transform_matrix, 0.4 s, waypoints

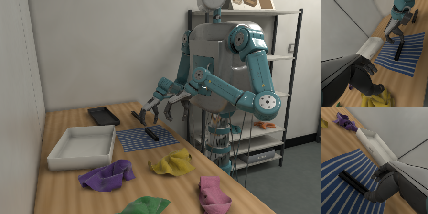R 384 -90 72, 0 1 -100, 100 0 0, 42, tips 15 18 125, 22 75 126, 4 75 125. L 333 141 162, 0 0 -100, -87 50 0, 41, tips 15 -19 124, 21 -75 125, 4 -75 125. Base. Camera 800 1097 532, -36 -89 -29, -92 38 -2
right matrix: -0.005 1.000 0.000 0.384 1.000 0.005 0.007 -0.090 0.007 0.000 -1.000 0.072; gripper: 0.042; thumb: 0.015 0.018 0.125; index: 0.022 0.075 0.126; middle: 0.004 0.075 0.125
left matrix: -0.498 -0.867 0.000 0.333 -0.867 0.498 -0.001 0.141 0.000 -0.001 -1.000 0.162; gripper: 0.041; thumb: 0.015 -0.019 0.124; index: 0.021 -0.075 0.125; middle: 0.004 -0.075 0.125
base: 0.000 0.000 0.000

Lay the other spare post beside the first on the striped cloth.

right matrix: -0.004 1.000 -0.002 0.374 1.000 0.004 0.005 -0.233 0.005 -0.002 -1.000 0.087; gripper: 0.043
